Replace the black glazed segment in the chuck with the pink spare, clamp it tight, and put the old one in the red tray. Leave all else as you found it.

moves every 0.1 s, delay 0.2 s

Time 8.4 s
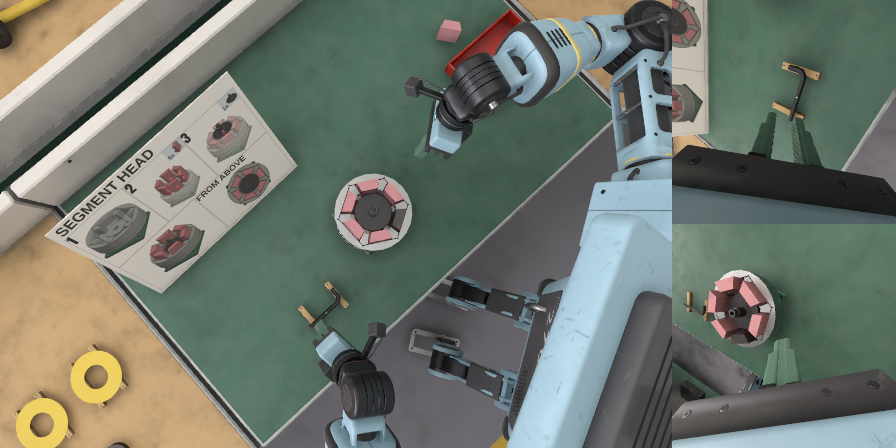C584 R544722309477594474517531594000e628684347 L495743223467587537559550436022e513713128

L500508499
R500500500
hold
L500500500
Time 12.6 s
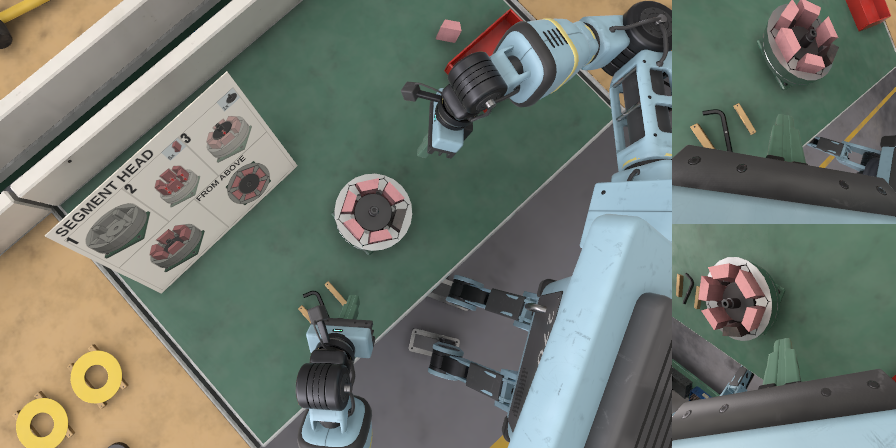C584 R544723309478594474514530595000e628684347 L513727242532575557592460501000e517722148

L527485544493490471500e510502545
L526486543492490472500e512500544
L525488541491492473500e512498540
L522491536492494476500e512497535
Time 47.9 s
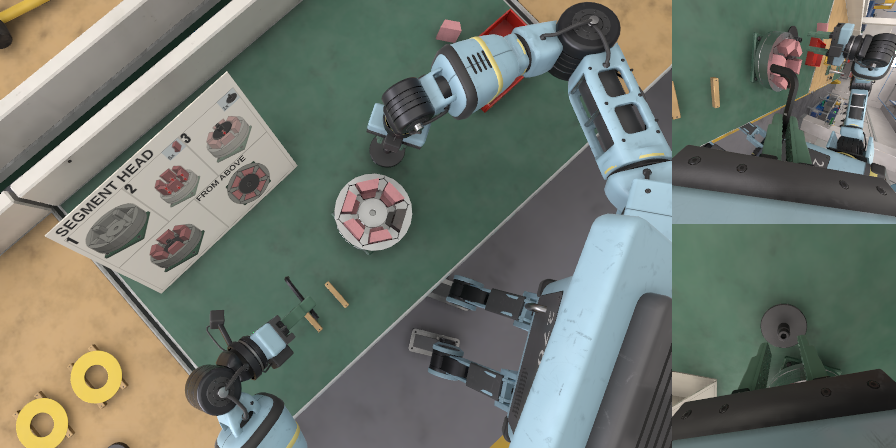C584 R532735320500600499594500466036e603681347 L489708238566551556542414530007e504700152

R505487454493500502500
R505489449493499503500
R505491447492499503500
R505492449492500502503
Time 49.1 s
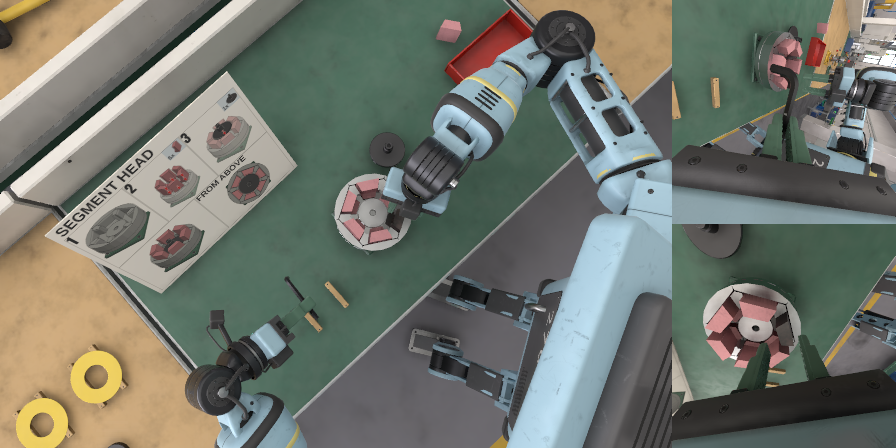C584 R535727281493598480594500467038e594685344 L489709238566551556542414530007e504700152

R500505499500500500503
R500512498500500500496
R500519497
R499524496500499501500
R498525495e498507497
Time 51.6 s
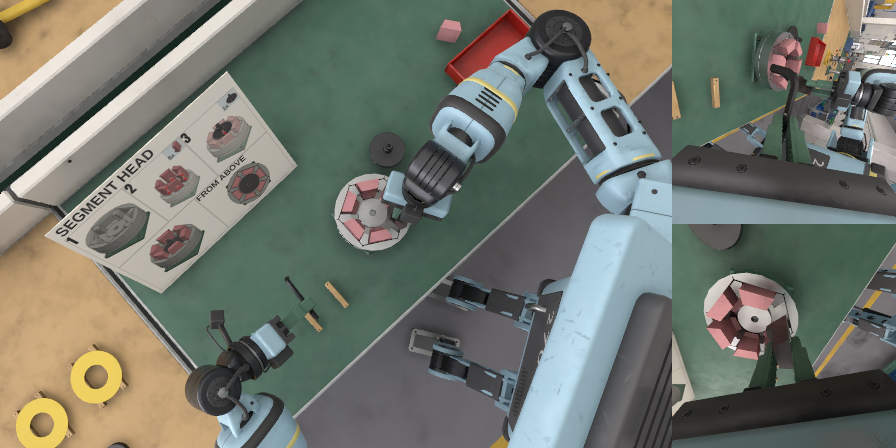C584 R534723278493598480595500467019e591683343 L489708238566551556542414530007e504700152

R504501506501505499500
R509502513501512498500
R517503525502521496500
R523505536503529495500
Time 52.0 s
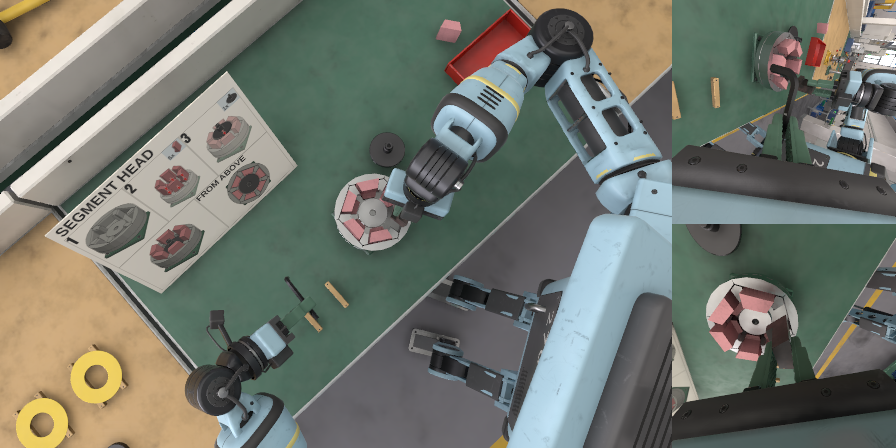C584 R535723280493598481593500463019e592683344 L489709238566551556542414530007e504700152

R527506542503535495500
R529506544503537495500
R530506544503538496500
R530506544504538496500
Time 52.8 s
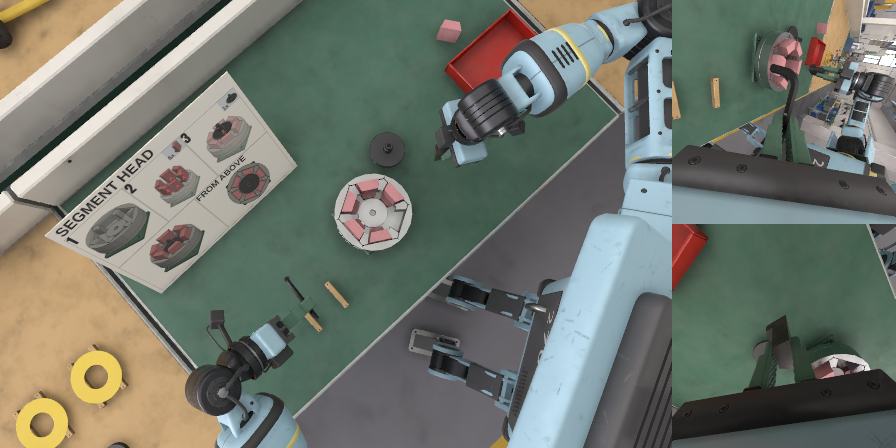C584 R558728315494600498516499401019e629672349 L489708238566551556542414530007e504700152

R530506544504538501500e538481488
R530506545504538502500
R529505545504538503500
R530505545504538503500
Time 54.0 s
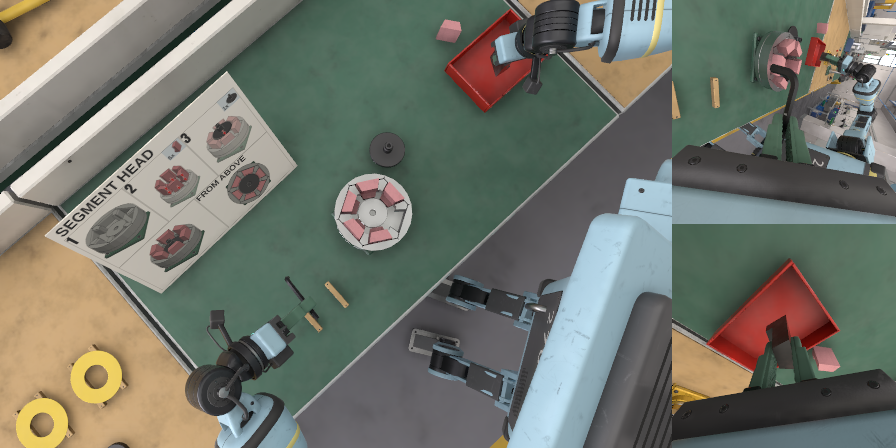C584 R592738365496598521402501479019e663654336 L489708238565551556542414530007e504700152

hold
hold
R500506498
R501513497
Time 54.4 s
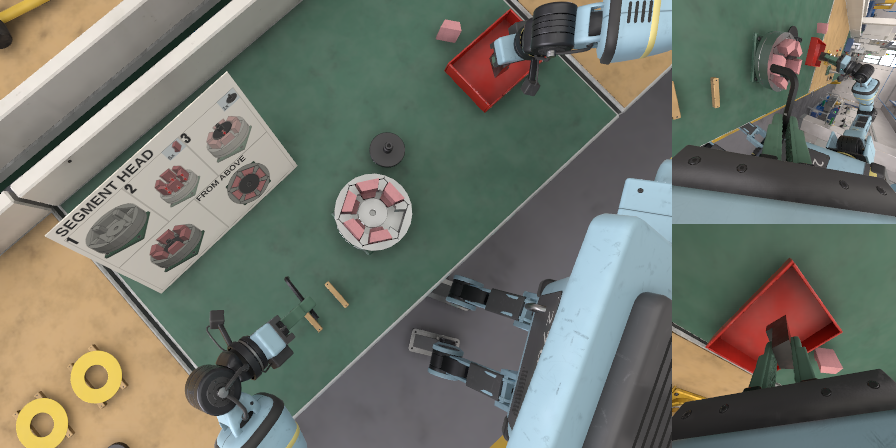C584 R592738365496598521402501478019e663654336 L489708238566551556542414530007e504700152

R501522498
R500528499
R499524500
R500515500
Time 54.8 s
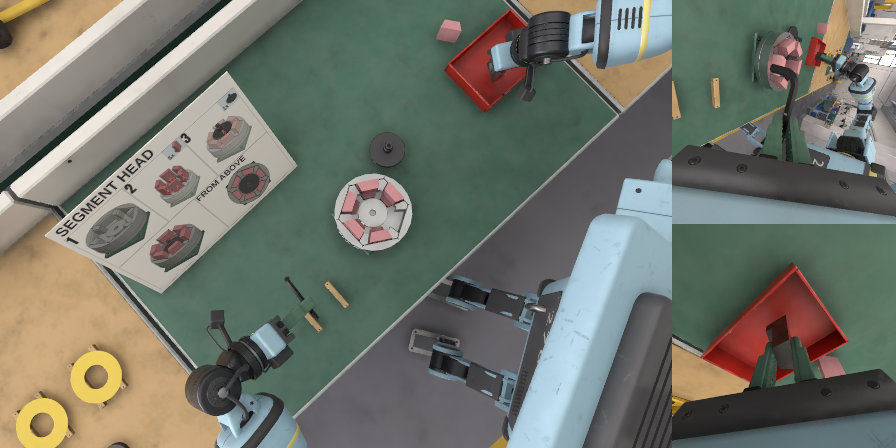C584 R592747364496598521402501478019e660656338 L489708238566551556542414530007e504700152

R501506499
R500502500500500501519
hold
R500500500
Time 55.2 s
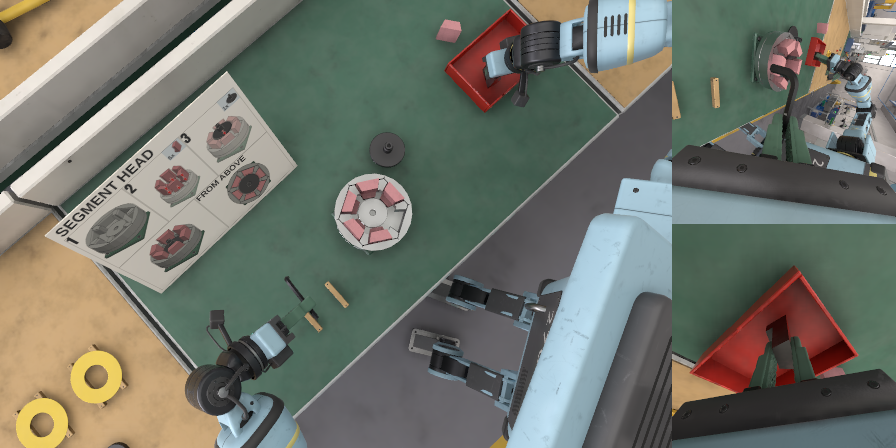C584 R593751364496598521402501478020e658657339 L489708238566551556542414530007e504700152

hold
hold
hold
R500492500
R500482501
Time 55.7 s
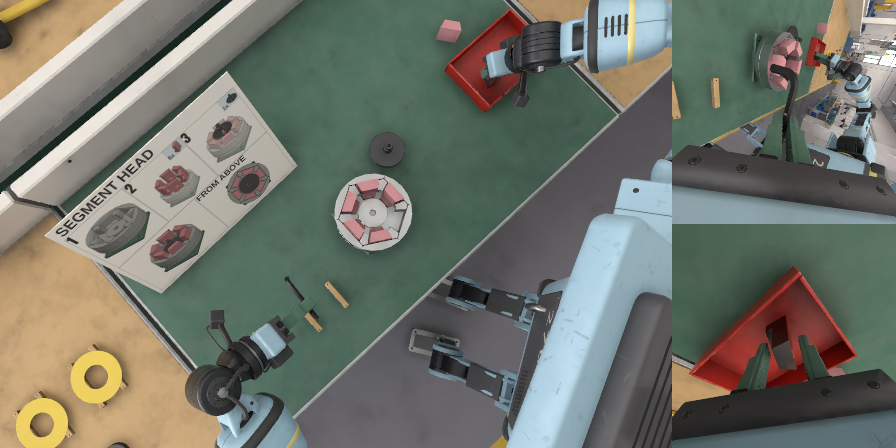C584 R592751364495598521402500478038e658657339 L489708238566551556542414530007e504700152

R500468500e513495492
R500458501500498500500e515495490
R496458506499492500500
R491467511499483500500
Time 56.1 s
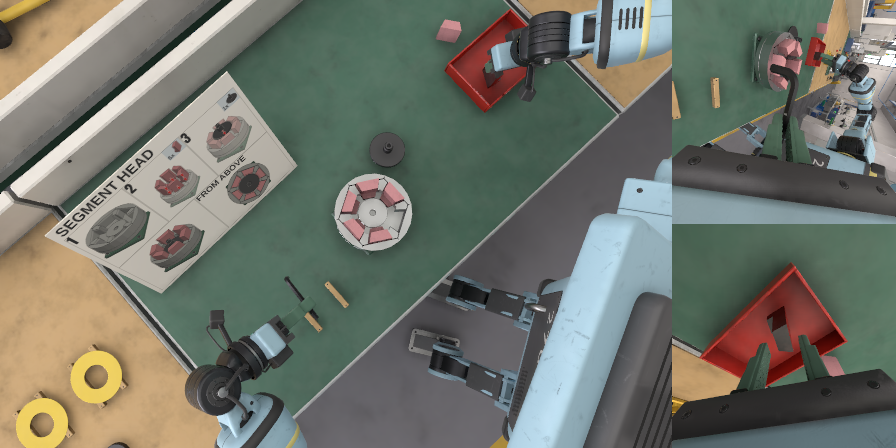C584 R592738365495598521403500477038e663654335 L489708238566551556542414529007e504700152

R485482519499472502500
R480495526500463504500
R478501528502459505500e490512508
R479502528504459505500
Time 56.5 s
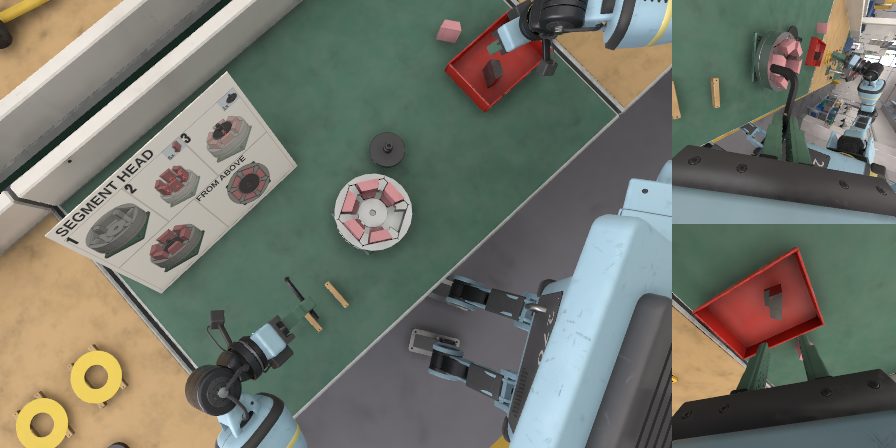C584 R588729370487598517414498449038e664654335 L489709238566551556542414530007e504700152

R479502526505460506500
R479505525506463506500
R480512522506469505500
R483520514505481504500
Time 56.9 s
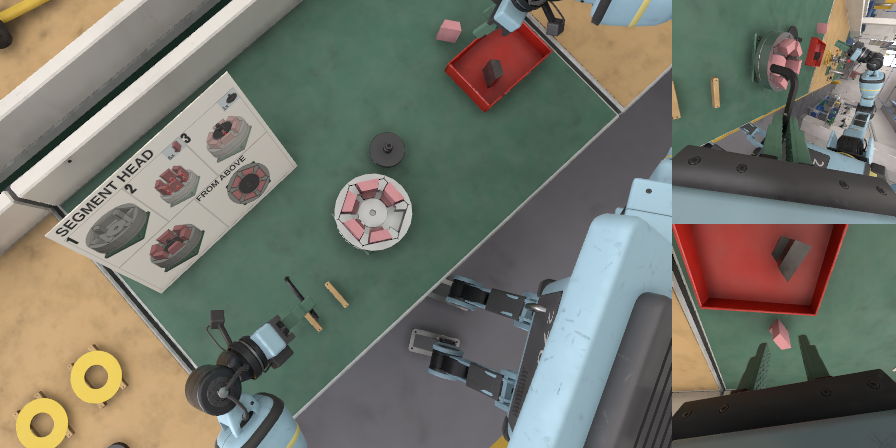C584 R578730382470595510458496410038e659658338 L489708238565551556542414530007e504700152

R487523507503492502500
R492518503
R495512500
R498505500500500500500
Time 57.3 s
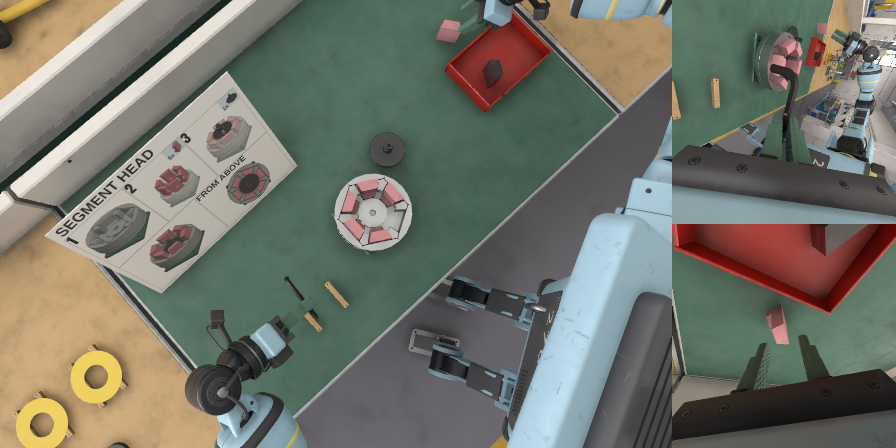C584 R571739388464593507481500402038e651663343 L489709238566551556542414530007e504700152

hold
hold
R500504502500501500497
R499509504500502500496
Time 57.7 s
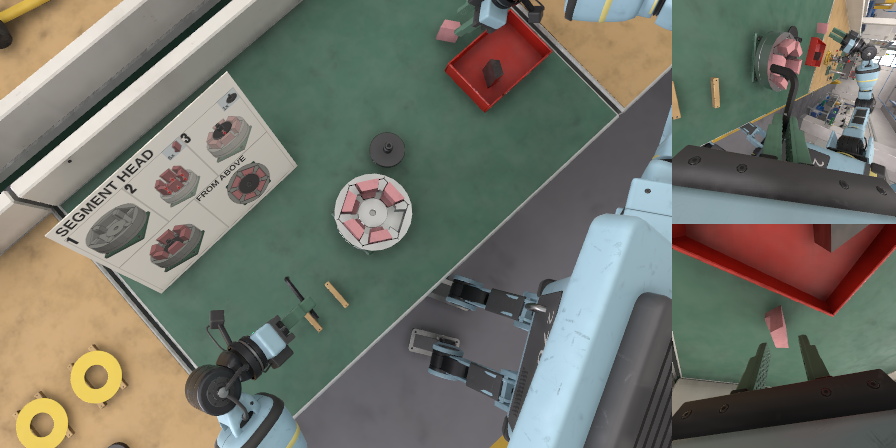C584 R571740388464593507481500402038e650664343 L489708238566551556542414530007e504700152

R496515505500502500500
R494519505500502501500
R493520503
R494518502
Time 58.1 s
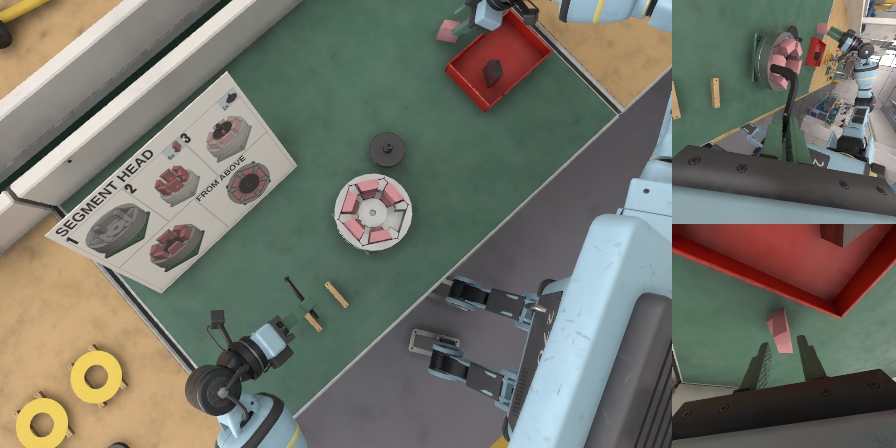C584 R570745390464593508479500402034e648665344 L489708238566551556542414530007e504700152

R496511501
hold
hold
R499500499500500500466
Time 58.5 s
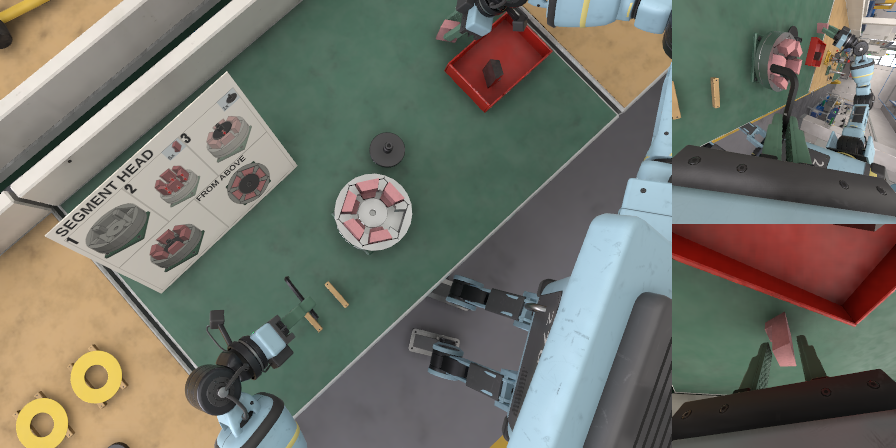C584 R568751391464593508478500402034e644667346 L489709238566551556542414530007e504700152

R499500500
hold
hold
R500498500
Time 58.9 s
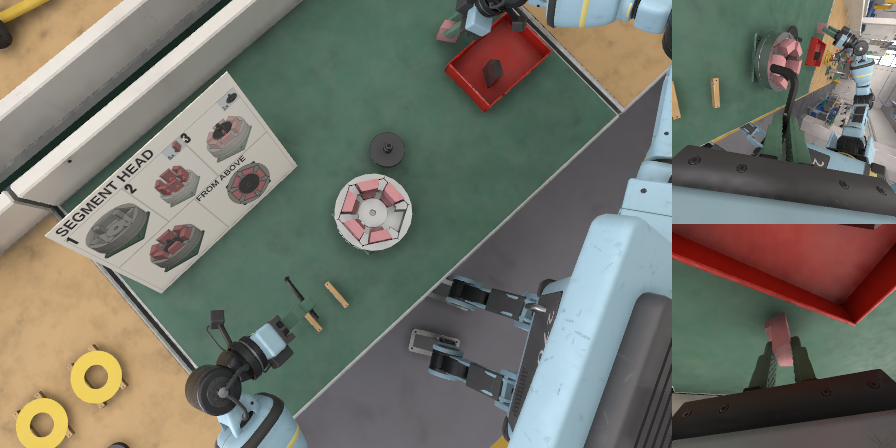C584 R568751390464593508478500402019e644667346 L489708238566551556542414530007e504700152

R500492500
R500484500
R501475500
R501469500
R501472500
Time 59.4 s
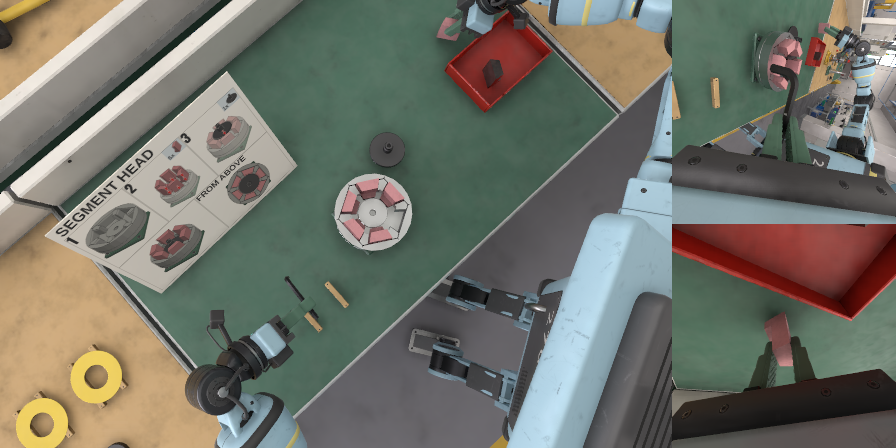C584 R568747390464593508478500402019e646666345 L489708238566551556542414530007e504700152

R500480500
R500490501
R500497500
hold
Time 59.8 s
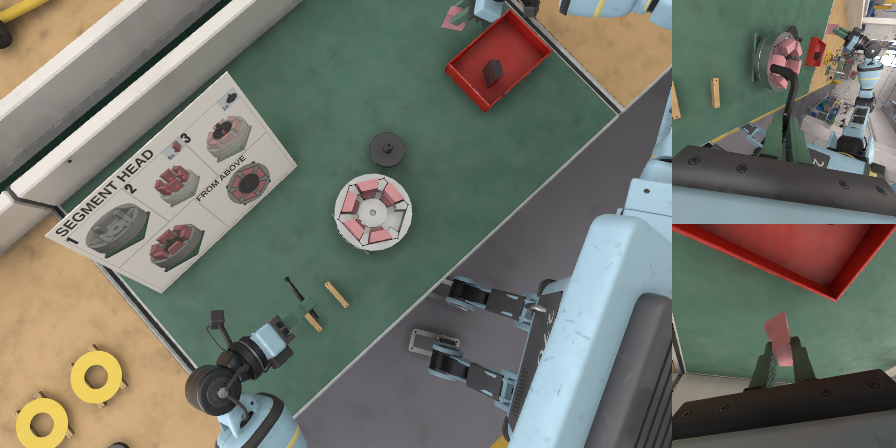C584 R568737390464593508478500402019e648664344 L489708238566551556542414530007e504700152

hold
R497498493e503502499
R494497484e505501498
R491494471e507497497
R488493460e507496497
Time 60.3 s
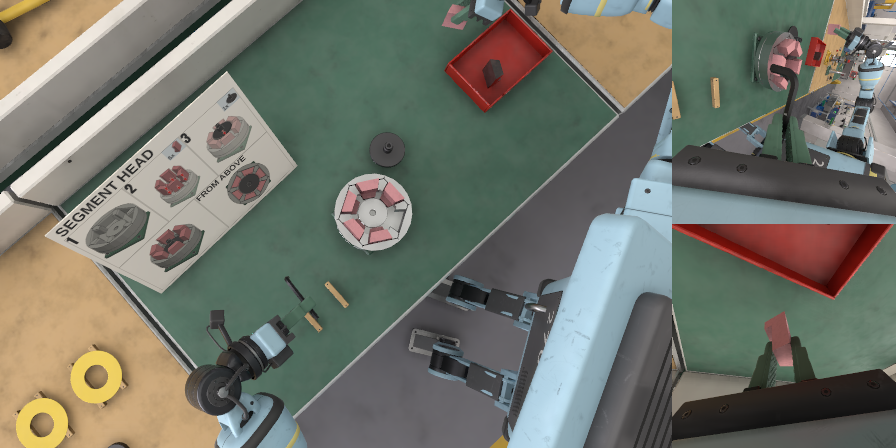C584 R567736389464593508478500402019e649664344 L489708238566551556542414530007e504700152

R485491453e507497497
R484491449500500500500
R484490449
R484491449
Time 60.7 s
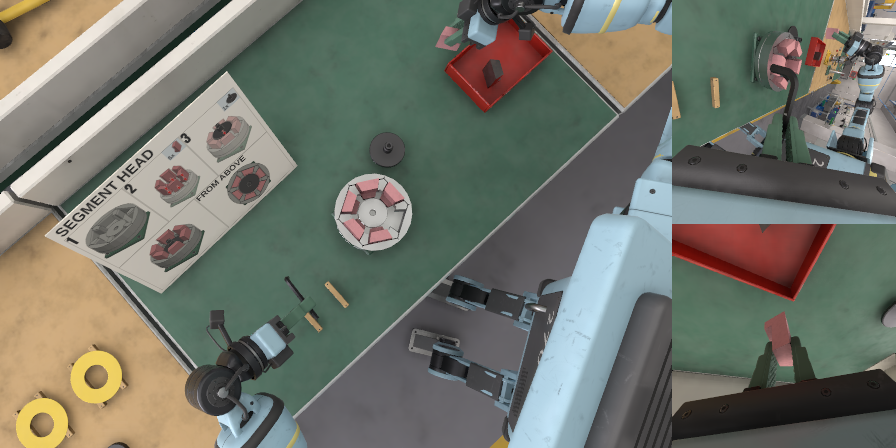C584 R562733374464593508478500402019e651663343 L489708238566551556542414530007e504700152

R483491449
R483491449
R484491449
R484491449
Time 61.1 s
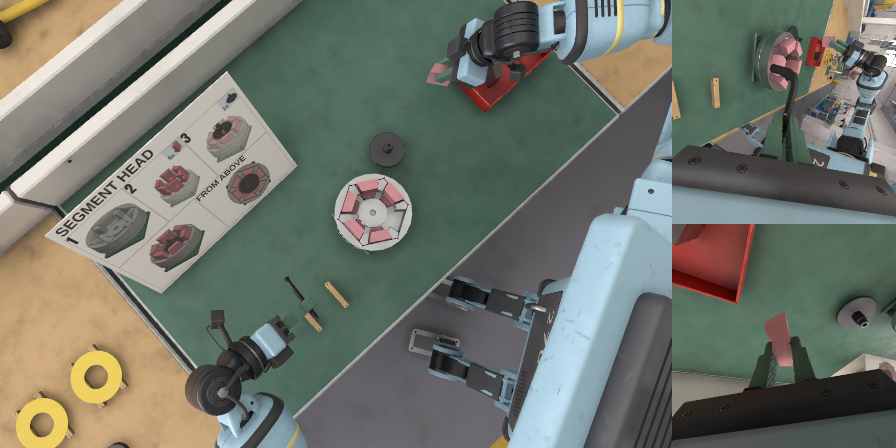C584 R554729349464593508478500402019e648663344 L489708238566551556542414530007e504700152

R484491449500498500500
R484491449500495499500
R485493451500488497500
R485495453500479496500
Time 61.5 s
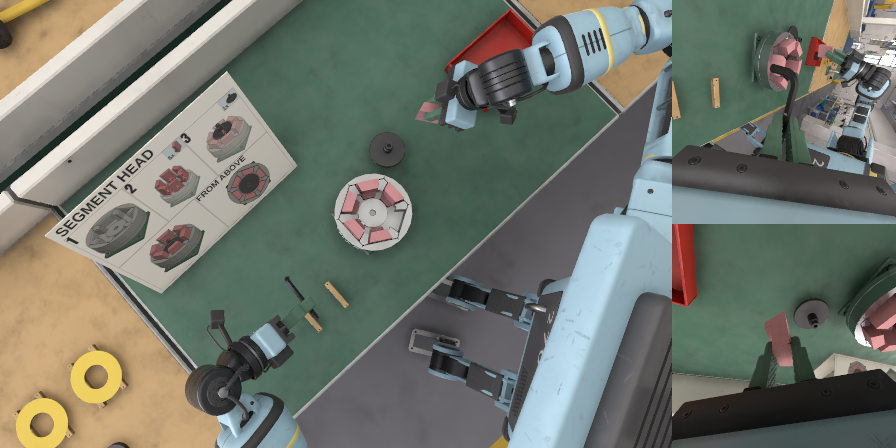C584 R548725329464593508479500402019e641666346 L489708238566551556542414530007e504700152

R487497454500468495500e462508504
R488497455500460495500e463507502
R489497457500455497500e464508500
R490499457498454498500e465509499
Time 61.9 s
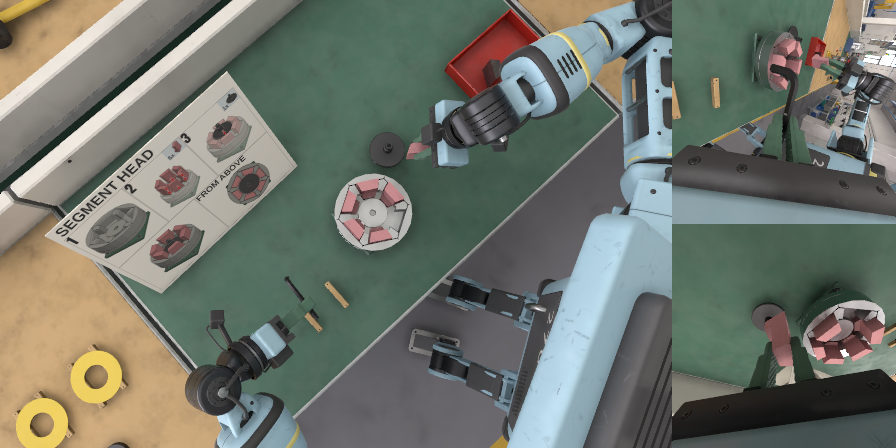C584 R541723307470595496517501401019e621672349 L489709238566551556542414530007e504700152

R490499457497453500500e464509497
R490498458496454503500e466508495
R491501464495461504500
R493505471495470504500
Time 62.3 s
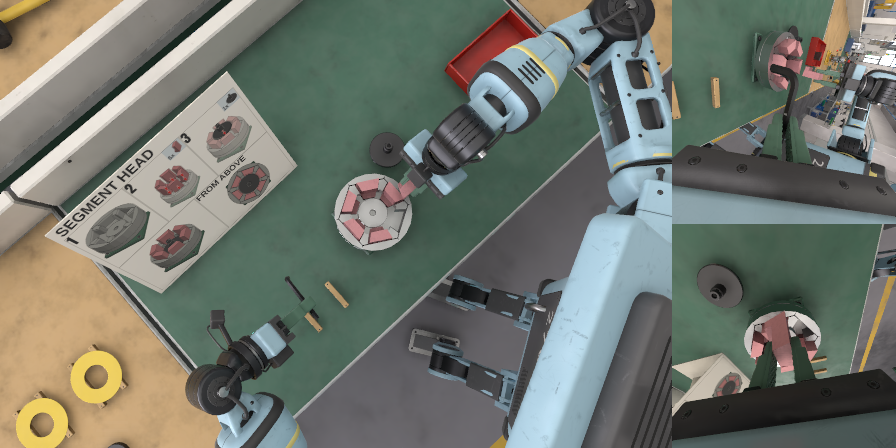C584 R537722290480595478570498429019e609675349 L489709238566551556541414530007e504701152

R496506484497482503500
R499507495
hold
hold
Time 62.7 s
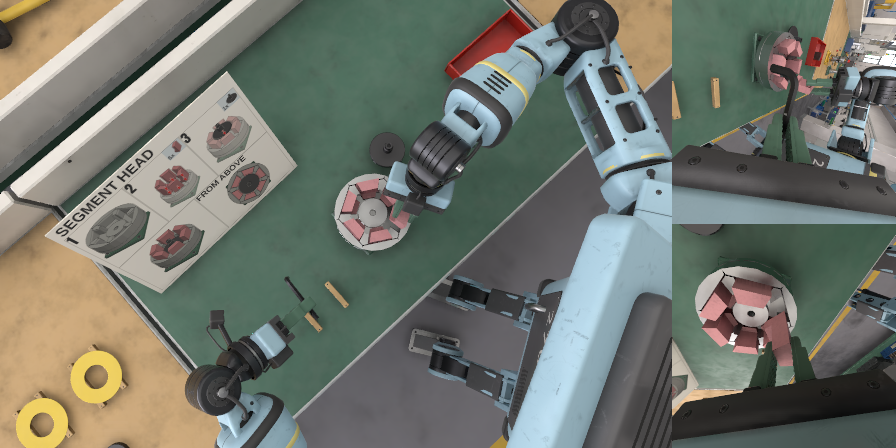C584 R534724278488593465594500467019e600679347 L489709238566551556542414530007e504700152

hold
R500500500
hold
R500503500
R500507500
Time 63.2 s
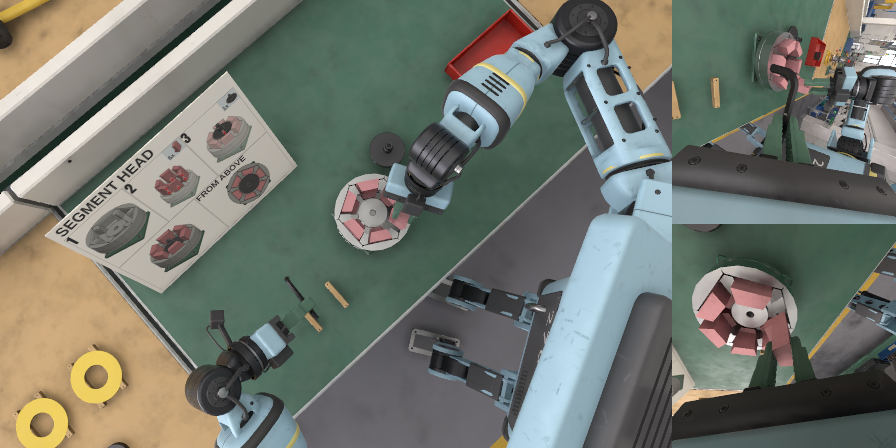C584 R534725278488593465595500467019e600679346 L489708238566551556542414530007e504700152

R500512500
R500516500
R501517500
R501516500
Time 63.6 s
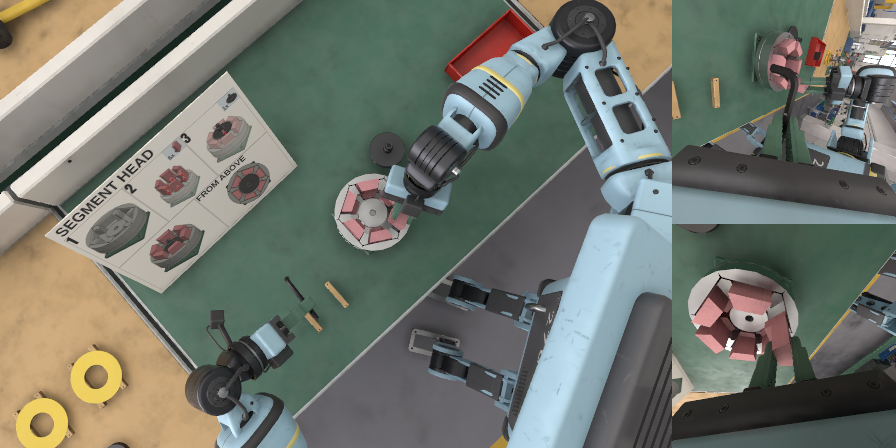C584 R534730278488593465595500467019e600681346 L489708238566551556542414530007e504700152

R500513500
R500511500
R500510499500500499500
R500510499
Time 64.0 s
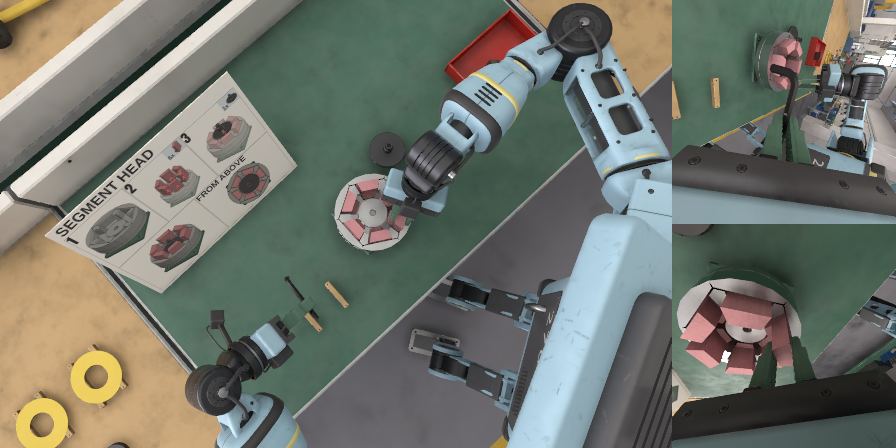C584 R534736278488593465594500467019e600684346 L489708238566551556542414530007e504700152

R501510500
R501509500
R501505500
hold
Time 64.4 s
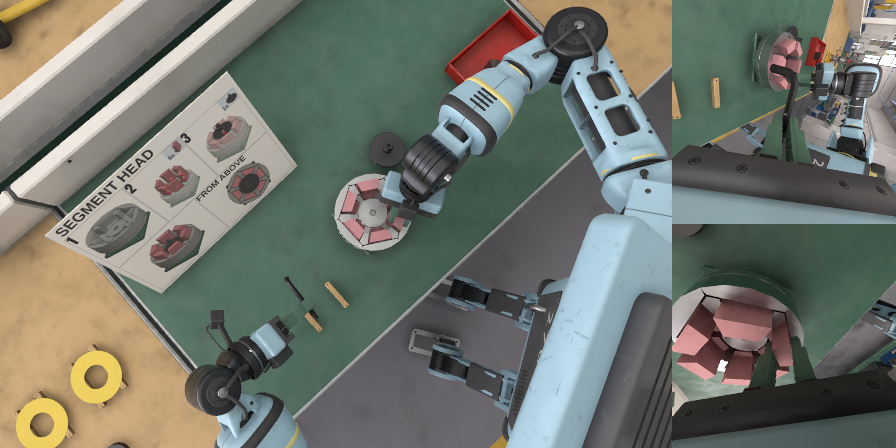C584 R534740278488593465594500467019e600685346 L489709238566551556542414530007e504700152

hold
R501503500500500500515
hold
R500501500
hold
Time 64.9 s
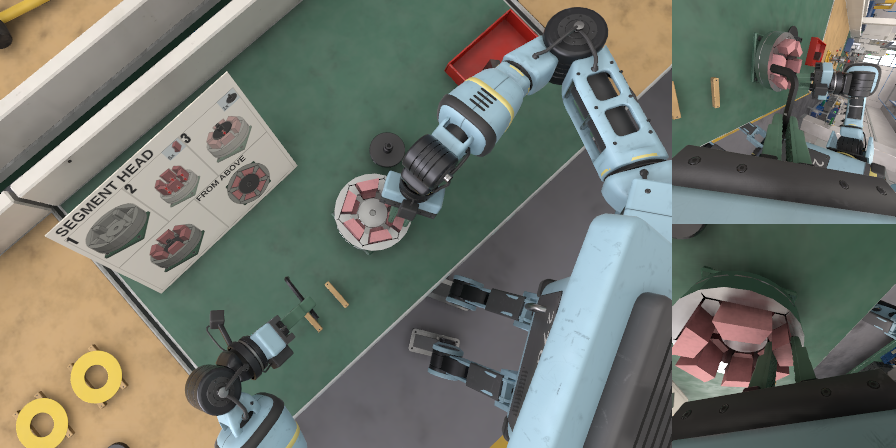C584 R534741278488593465595500467026e600685346 L489709238566551556542414530007e504700152

R500496500
R500491500
R500482502
R500473505501500499500
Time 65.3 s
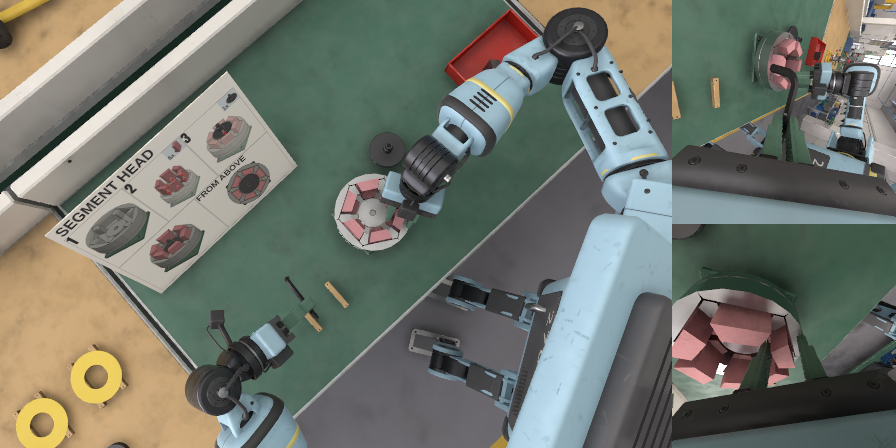C584 R534740278488593465595500467034e600685346 L489708238566551556542414530007e504700152

R499473515504500498500
R498483531508500497500e503485503
R497494544511500496500e505487503
R496499550512500496500e505491502
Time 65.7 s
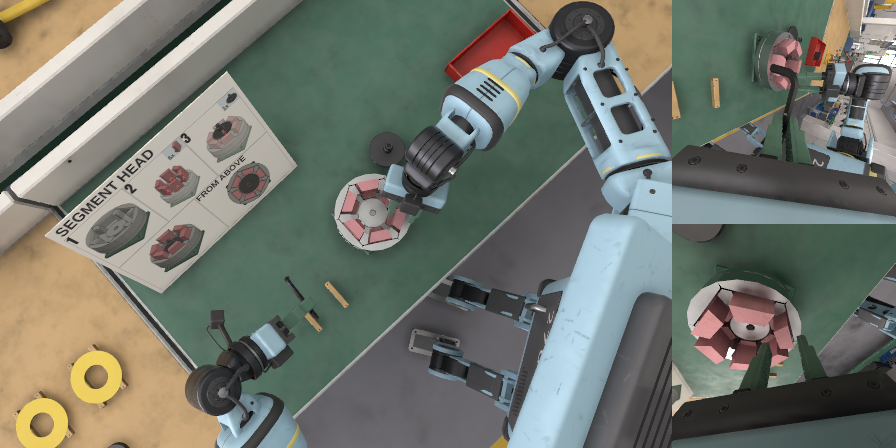C584 R534730283489594468594500467034e601680347 L489708238566551556542414530007e504700152

R496501552513500496500e504494502
R496500552513500496500e502494501
R497503548512500496500
R496505543511500496500
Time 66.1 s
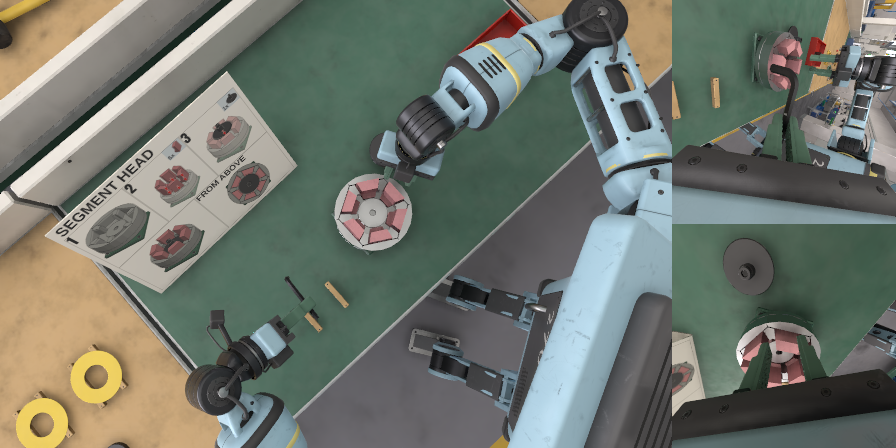C584 R533729301494598483594500467034e603677347 L489709238566551556542414530007e504700152

R498513532508500497500
R498519517505500499500
R500521506
R500516501
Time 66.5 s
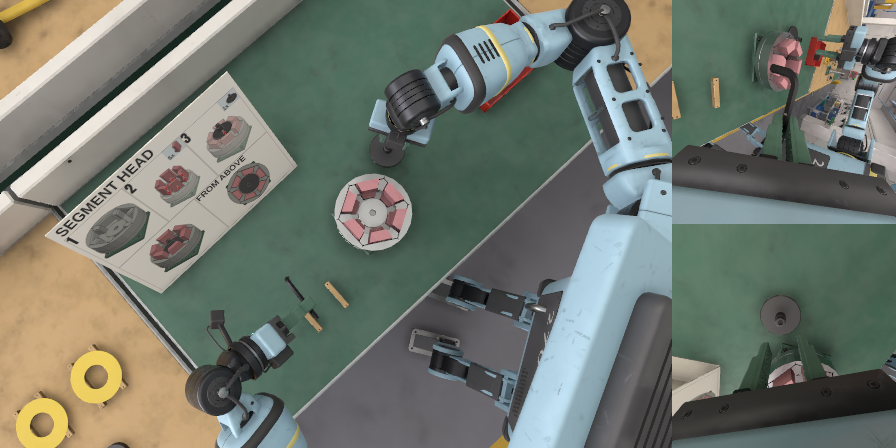C584 R531733320500600499594499467034e603677347 L489709238566551556542414530007e504700152

R500509500
hold
hold
hold
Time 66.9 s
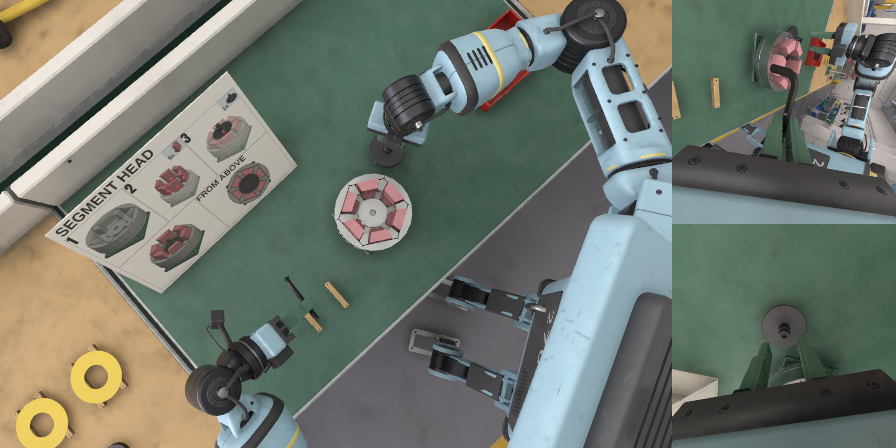C584 R531739321500600500595500467034e603679347 L489708238566551556542414530007e504700152

R500504499500500500503
R500510499
R500518499500500500495
R500523500
R500524500
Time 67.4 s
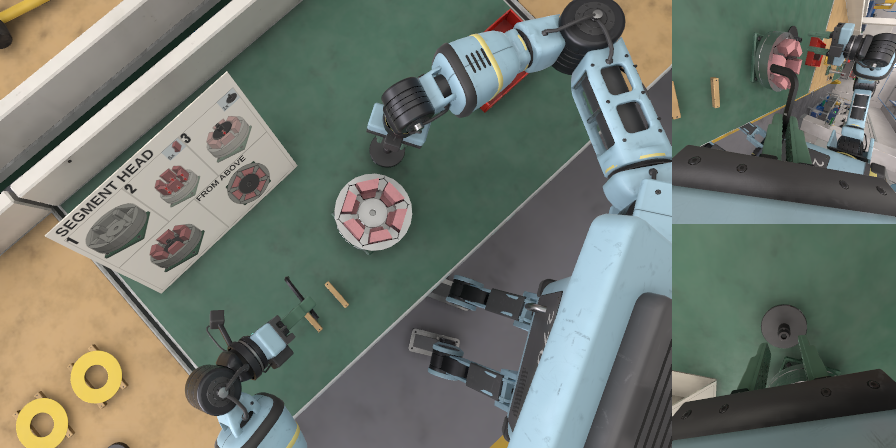C584 R531741321500600500595500467037e603679347 L489708238566551556542414530007e504700152

R500522500
R500517499
R500510499
R500505500
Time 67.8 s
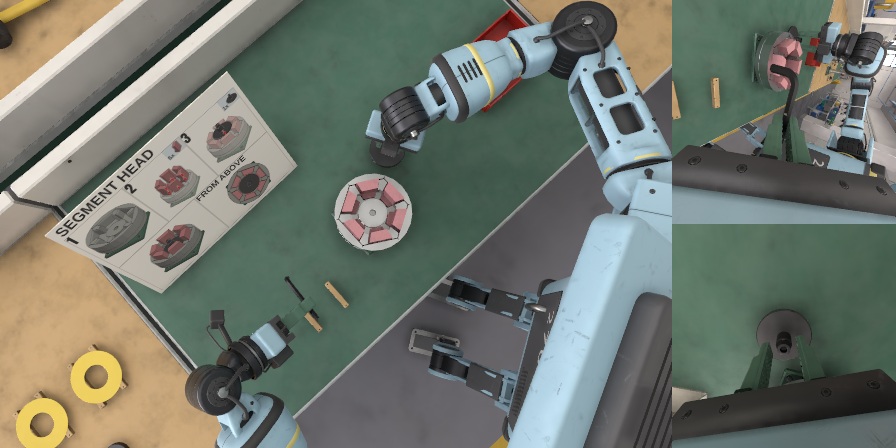C584 R531751321500600500594500467032e602683346 L489708238566551556542414530007e504700152

hold
hold
R500500500500500500468
hold
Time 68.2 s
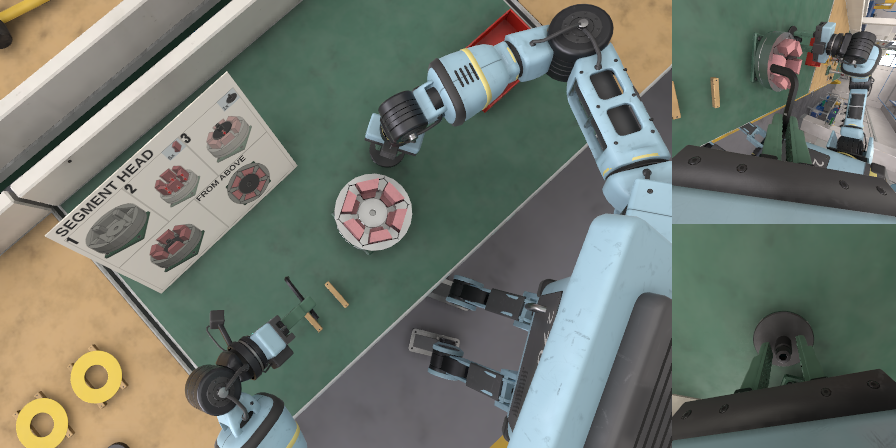C584 R531754320500600500594500467032e602684346 L489708238566551556542414530007e504700152

hold
hold
R500498500
R500490500
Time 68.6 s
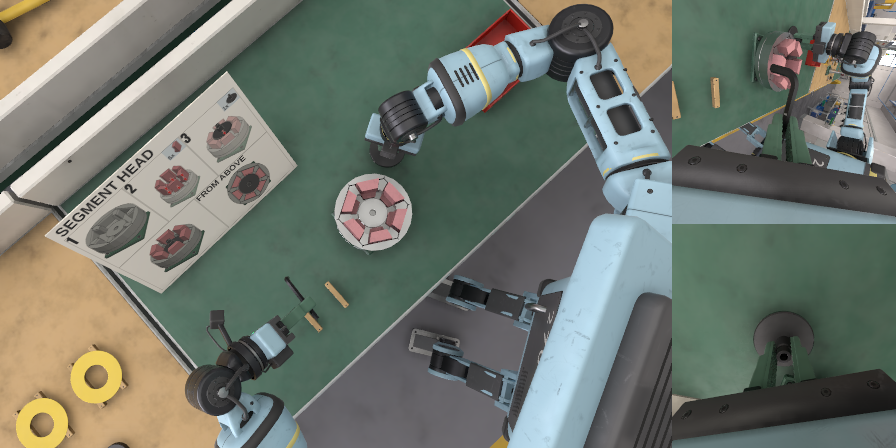C584 R531754321500600500594500467019e602684346 L489708238566551556542414530007e504700152

R500480500
R499467500
R500458500e501484503
R500461500e501485502
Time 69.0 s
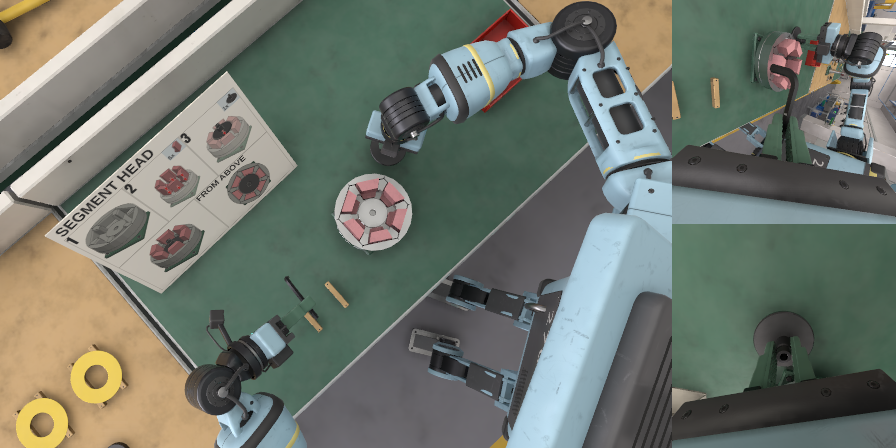C584 R532749321500600500594500467019e602683347 L489708238566551556542414530007e504700152

R500474500e500490501
R500486500
hold
hold
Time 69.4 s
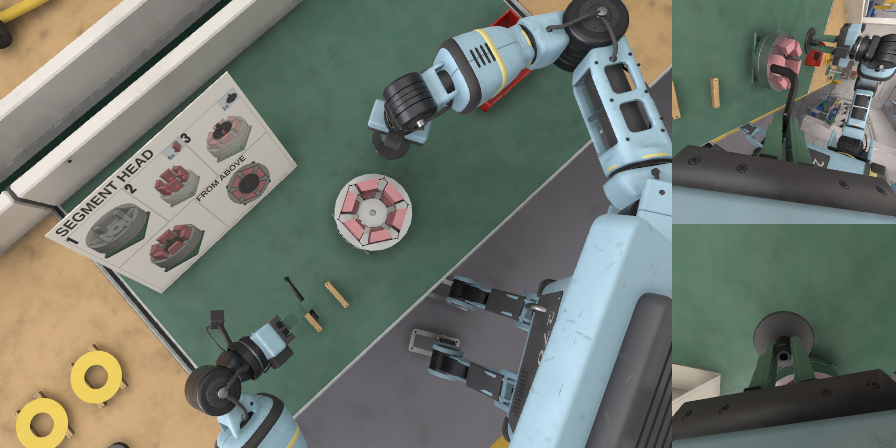C584 R531735321500600500595500467019e603677347 L489708238565551556542414530007e504700152

hold
R499492496
R498485492
R495476483500501500500
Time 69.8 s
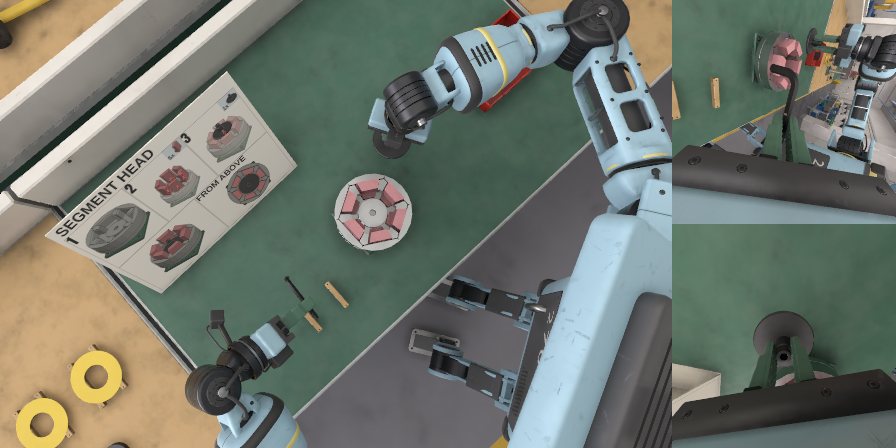C584 R532734321500600500594500467019e603677348 L489708238566551556542414530007e504700152

R493473474500503500500
R490480462500505500500
R488491453500508500500
R487497448500509500500
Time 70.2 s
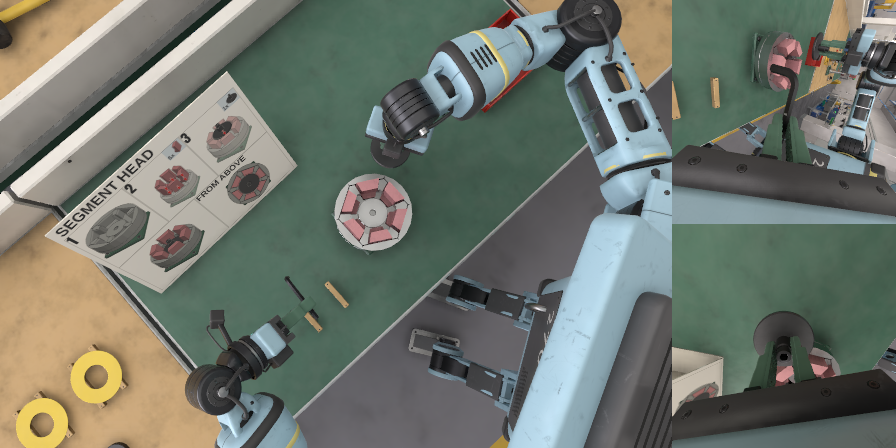C584 R529725312500600500593500464019e599675347 L489708238566551556542414530007e504700152

R486498448500509500500e461502484
R488501455500508500500
R491504464500506500500
R496504481
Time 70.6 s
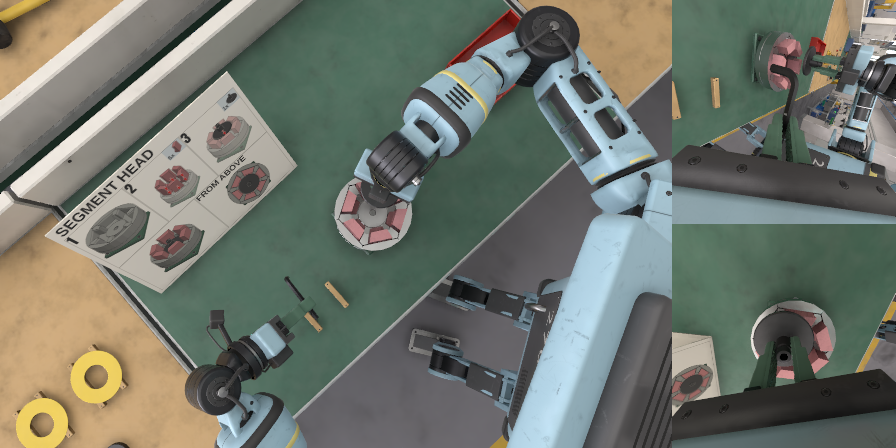C584 R523724290500600500588500453019e583677341 L489709238566551556542414530007e504700152

R499501494499501500500
hold
hold
R500508500
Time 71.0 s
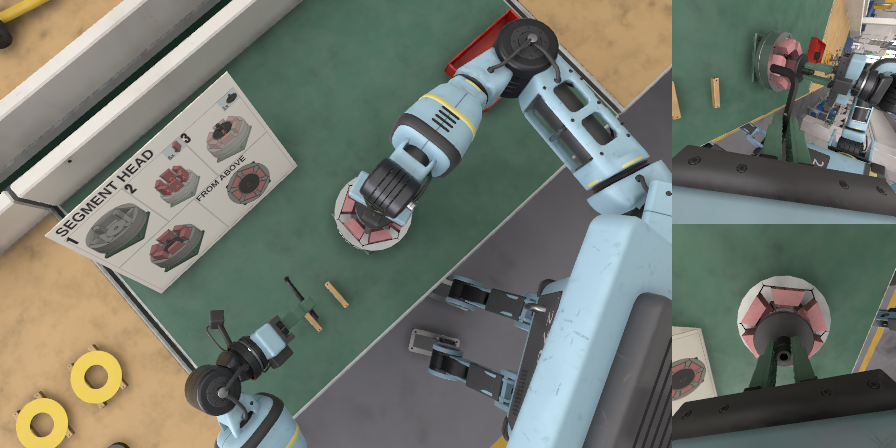C584 R521725283500600500586500449019e575678337 L489708238566551556542414530007e504700152

R500518499
R500522499
R500520500
R500519500
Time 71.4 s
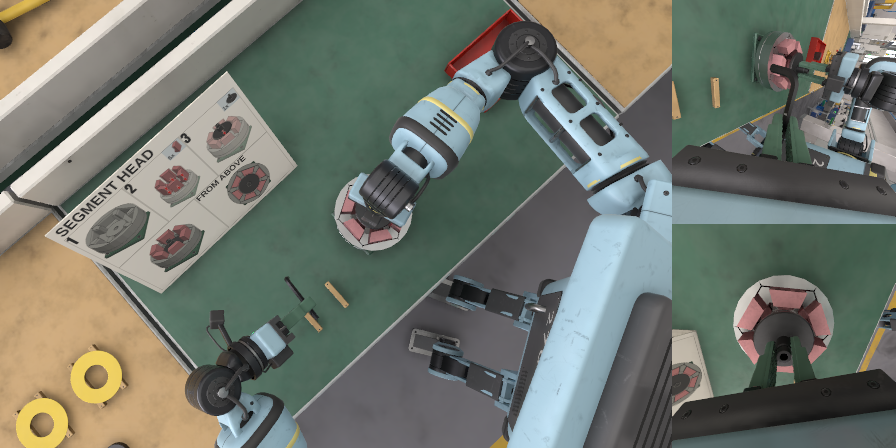C584 R521732283501600500586499449019e576681336 L489709238566551556542414530007e504700152

R501517500
R500512500
R500508500
hold
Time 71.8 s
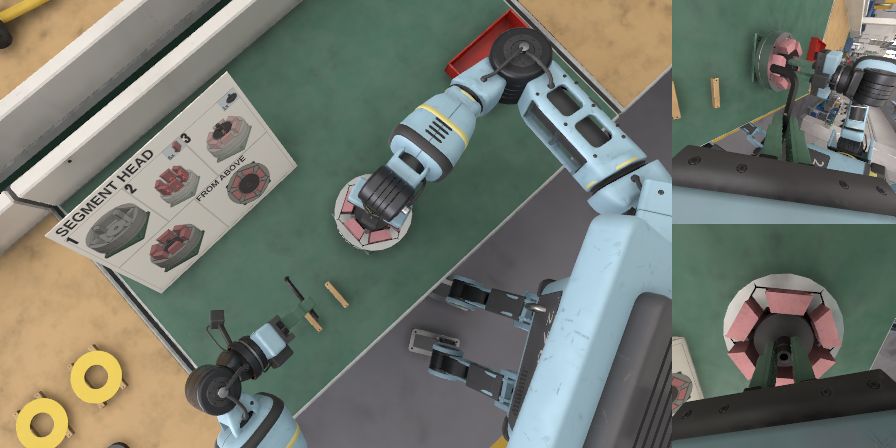C584 R522739283500600500586500449019e577684336 L489708238566551556542414530007e504700152

R501500500500502500500
R501500500500513500500
R501500500500524500500
R501500500500528500500
